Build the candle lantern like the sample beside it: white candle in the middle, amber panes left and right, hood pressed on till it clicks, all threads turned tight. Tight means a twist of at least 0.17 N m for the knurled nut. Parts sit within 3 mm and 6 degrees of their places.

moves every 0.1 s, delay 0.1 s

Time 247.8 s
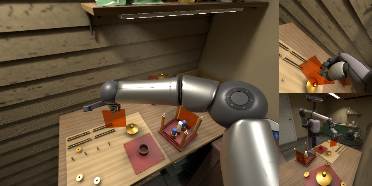C537 R476598349500600500487499599001t513532604i518545606m504546605r489543602e547538292

R557476494500524499500t501505499e532484480
R557476494500524499500
R557476494500524499500
R557477494500524499500
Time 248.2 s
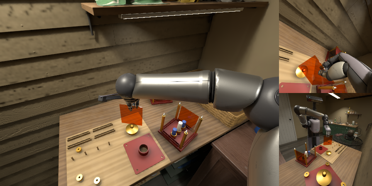C537 R495590347500600501516499599001t513532605i518545606m504546605r489543602e557532284

R557477494500524500500e527492479
R557476494500524500500e526495480
R557476494500525499500e525497480
R556477494500524499500e522497481
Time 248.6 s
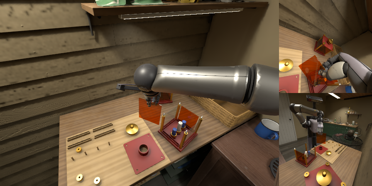C537 R515583345500600501543500590001t513532605i518545606m504546605r489543602e567530277

R554478494500524499500e520498482
R548486495500521499500
R538497496500517499500
R525508497500511499500
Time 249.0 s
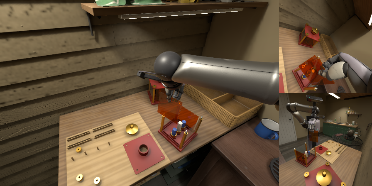C537 R532577343500600501565499576001t513532605i518545606m504546605r489543602e573530272

R513513498
R504513499
R500509499
hold
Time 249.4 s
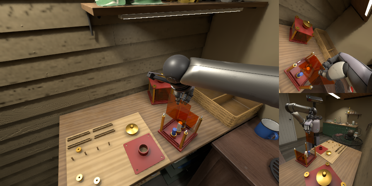C537 R538580342501600501570499571001t513532605i518545606m504546605r489543602e574531271

R498501499
hold
hold
hold
hold
